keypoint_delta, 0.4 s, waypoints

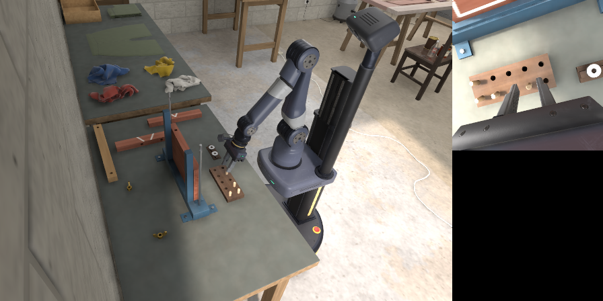R 70 961 972, -31 94 -13, -42 -2 91, 36. Base. Camera 1789, 5 67 75, 100 -7 0

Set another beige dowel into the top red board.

R504527501497499498501501500 B500500500
